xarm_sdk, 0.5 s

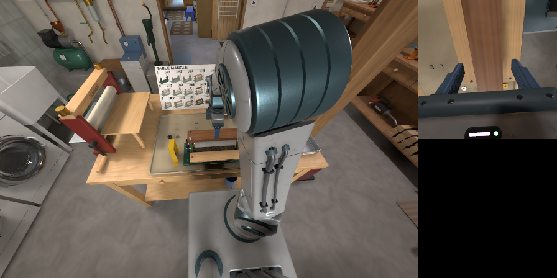R 420 82 238, 1 1 -100, -100 0 -1, 78. Base. Camera -4 145 741, 59 -4 -81, -7 -100 0
arm.set_servo_cartesian([420.1, 81.8, 238.1, -179.7, 0.3, -90.1])
arm.set_gripper_position(605)
base.move(0.0, 0.0, 0.0)

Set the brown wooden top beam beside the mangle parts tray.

arm.set_servo_cartesian([421.4, 81.0, 214.0, -179.7, 0.3, -90.1])
